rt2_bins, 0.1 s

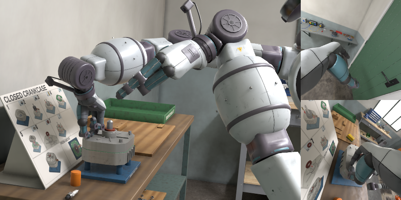R 777 133 983, -1 0 -100, -24 -97 0, 0, tips 23 44 134, 28 70 137, 8 54 84. L 531 591 1231, 79 5 -61, 9 -100 4, 68, tips 21 2 153, 21 -118 155, 9 -54 93. Base. Camera 272 1553 1380, 21 -96 -17, -97 -23 7

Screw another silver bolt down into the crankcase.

0 128 128 128 128 128 127 255 128 128 128 128 128 128 128 128 128 128 128 128 128 128 128 110 128 128 128 128 128 128 128 128 128 128 128 128
